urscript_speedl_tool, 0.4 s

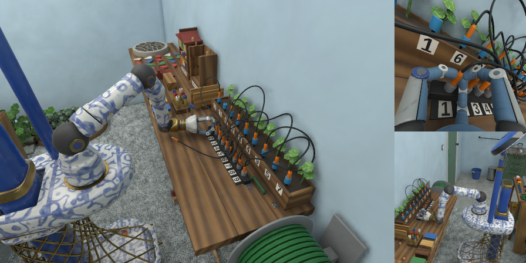R 68 689 965, 100 3 7, 7 -4 -100, 6, tips 0 -14 132, 8 8 131, -3 8 131. Base. Camera 750, -2 61 79, 100 3 0

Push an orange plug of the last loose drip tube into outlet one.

speedl(in_tool([0.000, 0.000, 0.000, 0.00, 0.00, 0.00]), a=5)
rq_move(202)
set_thumb([0.000, -0.049, 0.027])
set_index([0.067, 0.036, 0.040])
set_middle([-0.072, 0.034, 0.041])
set_base([0.000, 0.000, 0.000])
